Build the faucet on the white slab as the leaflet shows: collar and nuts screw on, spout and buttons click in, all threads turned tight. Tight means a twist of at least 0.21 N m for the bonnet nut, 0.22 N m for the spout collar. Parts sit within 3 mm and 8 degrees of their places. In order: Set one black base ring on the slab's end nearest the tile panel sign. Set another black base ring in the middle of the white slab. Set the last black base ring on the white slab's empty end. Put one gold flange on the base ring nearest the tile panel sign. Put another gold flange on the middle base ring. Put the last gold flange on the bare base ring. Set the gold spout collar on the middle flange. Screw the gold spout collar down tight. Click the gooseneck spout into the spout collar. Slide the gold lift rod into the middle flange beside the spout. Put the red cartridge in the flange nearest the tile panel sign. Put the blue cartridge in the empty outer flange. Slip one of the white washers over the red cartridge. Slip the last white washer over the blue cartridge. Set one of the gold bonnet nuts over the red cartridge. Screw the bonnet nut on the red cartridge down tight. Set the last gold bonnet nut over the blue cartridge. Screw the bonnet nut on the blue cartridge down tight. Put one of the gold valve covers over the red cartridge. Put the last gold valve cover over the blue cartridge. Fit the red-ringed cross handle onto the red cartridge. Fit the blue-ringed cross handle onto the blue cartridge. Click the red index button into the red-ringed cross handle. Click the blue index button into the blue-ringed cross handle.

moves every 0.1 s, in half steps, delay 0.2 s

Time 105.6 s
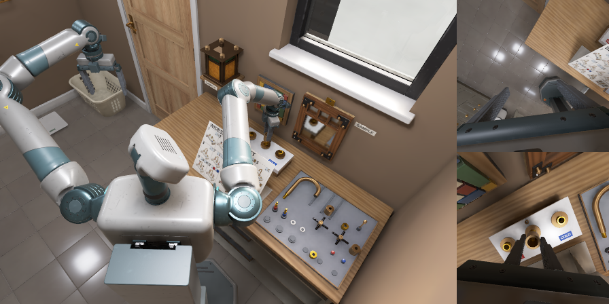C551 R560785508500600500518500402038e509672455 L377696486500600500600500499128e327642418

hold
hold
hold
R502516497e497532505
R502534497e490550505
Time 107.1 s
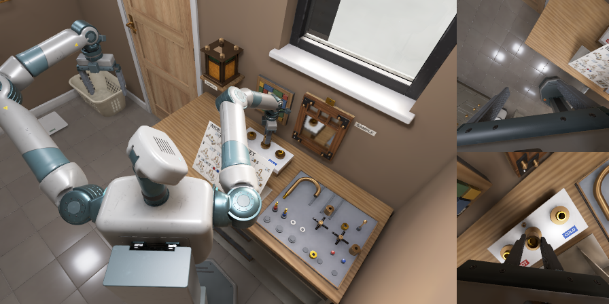C551 R560791508500600500502500400038e508681457 L377696486500600500600500499128e328642418

R499508497500516500500
R499508497500544500500
R499508497500578500500
R499508497500604500500
R501496498500618500500
R501494498503624499500
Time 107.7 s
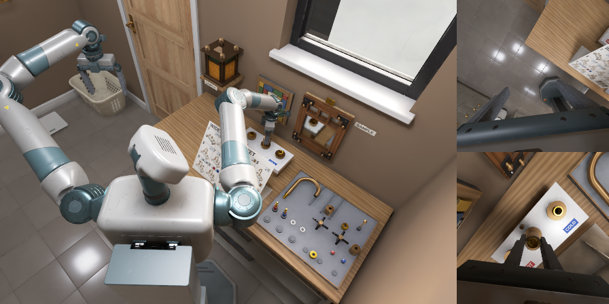C551 R560793508500600500478500403038e506682457 L377696486500600500600500499128e328642418

R501494498503606499500
R501496498502570501500
R501498498500534500500
hold
hold
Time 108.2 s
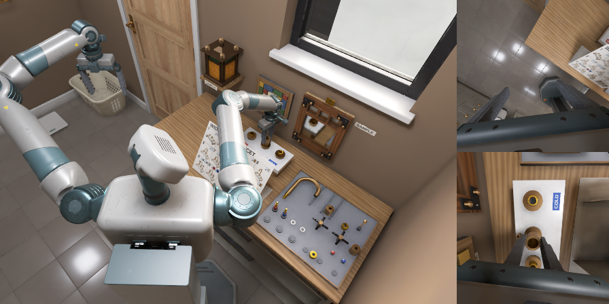C551 R559792508500600500421500439038e504685457 L377696486500600500600500499128e327642418

hold
R501504498
R502508497
R502510497
hold
hold
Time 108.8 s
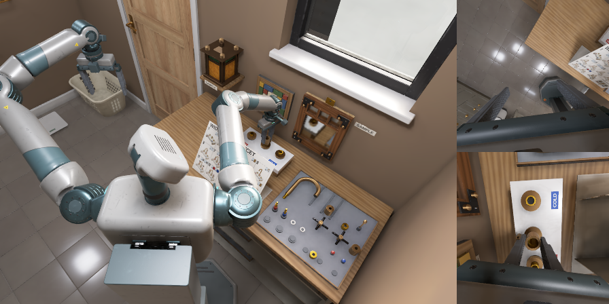C551 R559793508500600500419500441038e503686457 L377696486500600500600500499128e327642418

R501498498
hold
hold
R501498498500544500500
R501498498500590500500
R501498498502628501500
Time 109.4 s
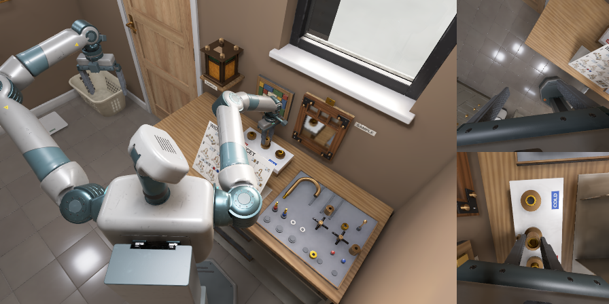C551 R559794508500600500419500442038e504686457 L377696486500600500600500499128e327642418

R501498498502642501500
R501496498502646501500
R502496497500648500500e496520500
R502498497500648500500
R502498497500648500500
